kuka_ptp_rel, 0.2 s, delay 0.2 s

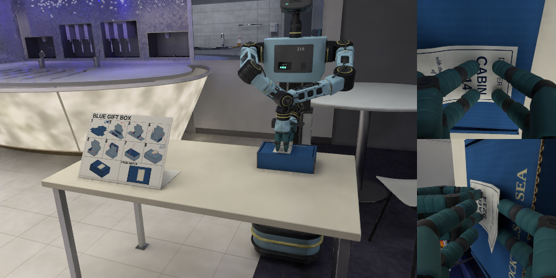R joints 79 -7 -133 101 24 -98 -43, 427 6 104, 86 -13 -50, -50 0 -87, 20, tips 19 -17 131, 19 19 131, -19 18 131, -19 -17 131. L joints 69 7 -89 64 73 -80 -123, 501 4 92, -2 0 -100, 100 -2 -2, 13, tips 19 14 131, 19 -15 131, -19 -15 131, -19 14 131. Torso joints 768. Base. Camera 1924 168 612, -89 -32 -32, -33 94 -4

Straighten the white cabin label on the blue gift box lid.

R: PTP_REL {A1 -0.38, A2 -0.34, A3 0.10, A4 1.25, A5 0.08, A6 -1.68, A7 0.58}
R: GRIP(22.4)
L: PTP_REL {A1 0.00, A2 0.05, A3 0.00, A4 0.08, A5 -0.01, A6 0.00, A7 0.03}
L: GRIP(16.1)
L: SET_thumb({thumb_x -0.5, thumb_y 1.2, thumb_z -0.6})
L: SET_ring({ring_x 0.0, ring_y 0.9, ring_z 0.2})
